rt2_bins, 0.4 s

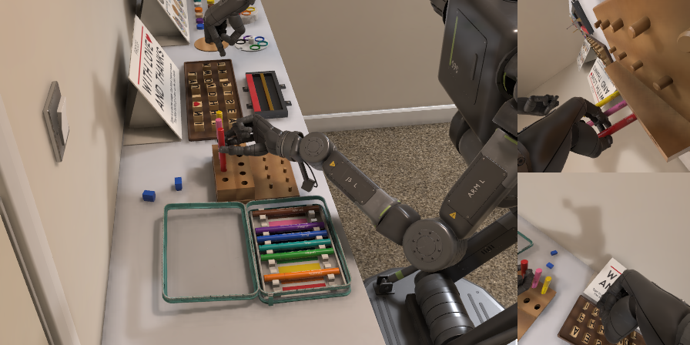R 564 -253 252, 0 0 -100, 100 5 0, 0, tips 21 44 80, 18 47 124, 6 44 75, -10 40 67, -22 39 60. L 572 -56 114, 99 5 -12, -5 100 0, 10, tips 15 -34 124, 24 -59 126, 7 -60 125, -10 -41 64, -21 -40 58. Base. Camera 573 1014 851, -6 -79 -61, -100 8 -1

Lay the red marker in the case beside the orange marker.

0 128 128 128 128 128 128 255 128 128 128 128 128 128 128 128 128 128 128 128 128 128 128 128 128 143 128 128 128 255 128 128 128 128 129 128 128 128 128 128 128 125 128 128 125 128 128 128
